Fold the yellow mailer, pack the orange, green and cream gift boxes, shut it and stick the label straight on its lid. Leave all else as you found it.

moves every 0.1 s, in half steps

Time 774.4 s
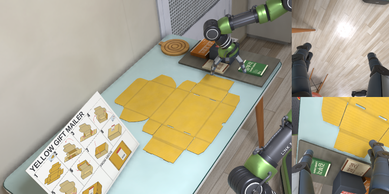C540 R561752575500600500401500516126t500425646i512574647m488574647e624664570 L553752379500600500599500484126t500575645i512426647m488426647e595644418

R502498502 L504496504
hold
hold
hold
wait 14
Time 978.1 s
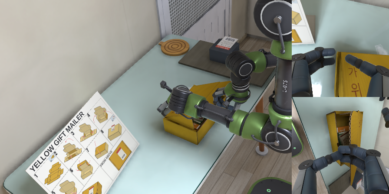C540 R538733498454581536436441549000t500496628i512504630m488504630e635687513 L485735511456577547564490576020t500518628i512481630m488482630e569687417

L490558628480510464500t500500501i500500501m500500501
L511572617472510458500t500501501
L528586600466508455500
L536596583457506452500
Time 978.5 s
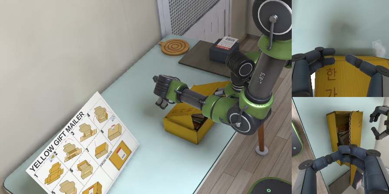C540 R538733498453581536436441549000t500496628i512504630m488504630e635687513 L487749530479592534565487575020t500519629i512481631m488482631e549685435

L534592557455502450500
L525578532453498452500
L519562508458496460500
L512544497471498473500
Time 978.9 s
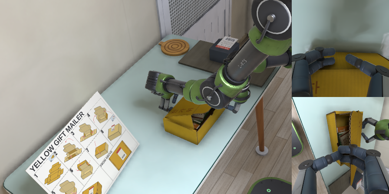C540 R538733498453581536436441549000t500496628i512504630m488504630e635687513 L492763536505599509561490579021t500519629i512481631m488482631e532675456

L509530493485500487500
L507516493
hold
hold
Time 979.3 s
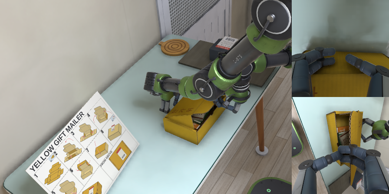C540 R538733498453581536436441549000t500496628i512504630m488504630e635687513 L492765535508600505561491579021t500519629i512481631m488482630e528671461

hold
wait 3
R496506504500502500500 L506502499
R493512507 L506502501500502500500
R491518509t500501500
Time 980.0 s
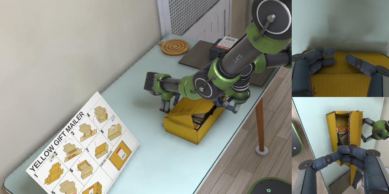C540 R538733498454581536436441549000t500495628i512502630m488503629e635687513 L492765535508600505561491579021t500519629i512481631m488481631e527670462

R491522509 L506502499
R489518509502502504500
R487514511505500506500
R487520509509500511500t500501500i500503502 Lm500502500
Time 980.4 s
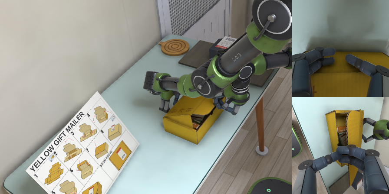C540 R538736499452579538438439549000t500495628i512501628m488501628e635687513 L492765536508600505563491578021t500519629i512481631m488480631e526669463

R489528507511500513500i500504502m500502502
R489536509514502517500t500501500 Lm500503499
R485534509512500517500
R485532511509500511500
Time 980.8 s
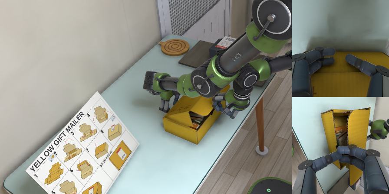C540 R536740500445571544444430544000t500495628i512502629m488503629e638687514 L492765536509600504563491577021t500519629i512481631m488481631e526669463

R487526509 Lm500503499
R491518507t500500499 Lm500503499
Ri500502501m500501500
Lm500503499
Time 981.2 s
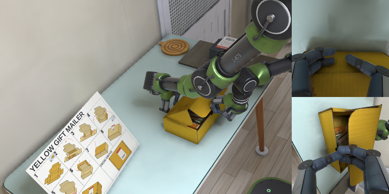C540 R535744501444569545445428542000t500495628i512503629m488503630e637687514 L492765536508600504562491578021t500519629i512481631m488481631e527670463

hold
R498500500
R498502500m500501501 Lm500504499
R496518504498498500500
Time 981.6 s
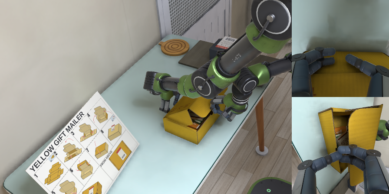C540 R534744502444569545445428542000t500495628i512503629m488503629e637687514 L492765536508600504562492578021t500519629i512481631m488481631e527670462

R493536511
R485546515
R480544518
R478536518i500501501 L506500497502498500500
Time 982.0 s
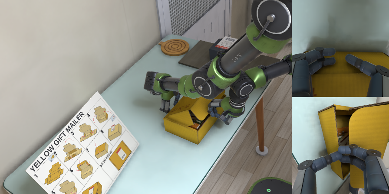C540 R532751504443569544445428542000t500495628i512504629m488504630e636687513 L493765536508600504562491578020t500519629i512481631m488483630e527670462

R480528518t500501500 Lm500502499
R480524518
R481522516m500499500
R487526511 Lm500501499
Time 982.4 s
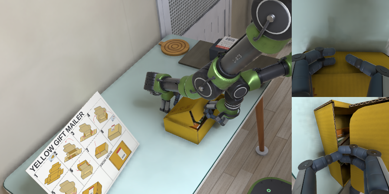C540 R528755507443569544445428542000t500495628i512504630m488504630e633687512 L493765536508600505562491578020t500519629i512481631m488483630e527670462

R494528505
R498522502i500500501 Lm500501500
Rt500503499i500498499m500497499 Lm500501500
Rt500509494i500493496m500492496 L504502498m500501500
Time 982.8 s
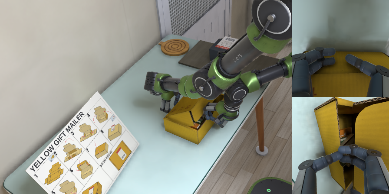C540 R528758507443569544445428542000t500496627i512504629m488504629e632687512 L493765536508600505562491578020t500519629i512481631m488482631e527670462

Rt500515489i500488493m500487493
Rt500514489i500488493m500487493
Rt500509494i500492496m500491496
Rt500505498i500496499m500495499 Lm500501500
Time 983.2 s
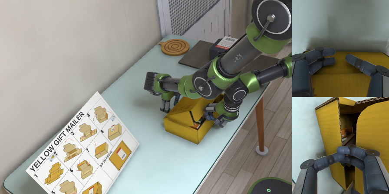C540 R528758507443569544445428542000t500500625i512501628m488501628e631687512 L493765536509600505562491578020t500519629i512481631m488483630e527670462

Lm500501500
Rt500504498m500496499 L504496498m500499500
R498502502t500502499i500498499m500498499 L502470498
Rt500501500i500498500m500499500 L502442500
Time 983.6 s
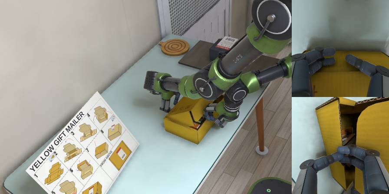C540 R528758507443569544445428542000t500498627i512502629m488502629e632687512 L493763536509599505562491578021t500519629i512481631m488482631e528671461

Rt500503498i500498499m500498499 L506420495
Rt500502498m500498499 L515412489m500501500
Rt500500499i500500501m500499500 L528418477500498500500
Rt500498501i500501501m500501501 L539428470
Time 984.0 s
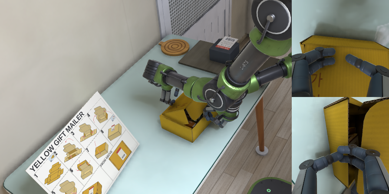C540 R528759507443569544445428542000t500497627i512503629m488502630e631687511 L495750534508600505561491578020t500519629i512481631m488482630e534677454

Rt500497501i500502501m500502501 L552456459500498500500
L560482454
L554506457m500499500
L543516466
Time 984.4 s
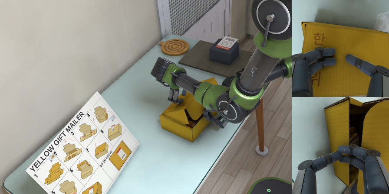C540 R528759507443570544445428542000t500495628i512503630m488502630e631687511 L504745527508600506561491579020t500519629i512481631m488484629e543682445

Rt500500501 L536520472
Rt500501500i500501500 L532516475m500497503
Rt500501500 L532514477m500497503
R502498498t500499500 L534516475m500497503
